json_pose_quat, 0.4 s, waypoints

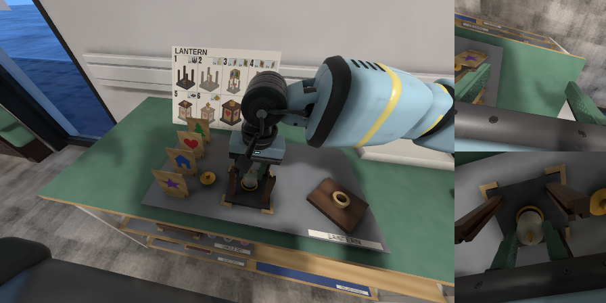R 464 -8 82, 0 -1 -100, 2 100 -1, 36. L 327 376 279, 0 0 -100, 0 100 0, 110. Base. Head 10 46. Camera 223 14 411, 68 12 -73, 17 -99 0
{"right": {"position": [0.464, -0.008, 0.082], "rotation": [0.002, 0.009, 1.000, -0.003], "gripper": 0.036}, "left": {"position": [0.327, 0.376, 0.279], "rotation": [0.000, 0.000, 1.000, 0.000], "gripper": 0.110}, "base": [0.000, 0.000, 0.000], "head": [0.173, 0.811]}

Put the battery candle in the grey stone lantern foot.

{"right": {"position": [0.464, -0.009, 0.072], "gripper": 0.000}}
